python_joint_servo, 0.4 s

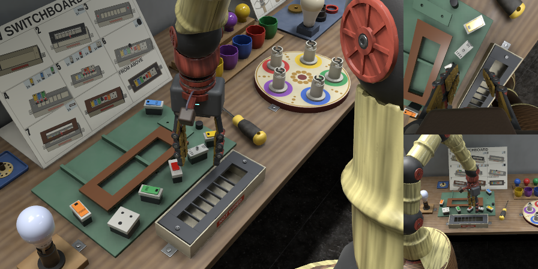R joints 26 17 40 94 0 29 30, 495 -223 860, -1 0 -100, -83 -55 0, 57. Torso joints 248. Camera 27 243 1533, 51 -52 -68, -72 -69 -1
arm.servo_j([0.450, 0.301, 0.691, 1.641, 0.004, 0.512, 0.530])
arm.gripper.move(0.057)
torso.move(0.248)

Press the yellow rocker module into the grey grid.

arm.servo_j([0.528, 0.419, 0.629, 1.490, 0.005, 0.599, 0.172])
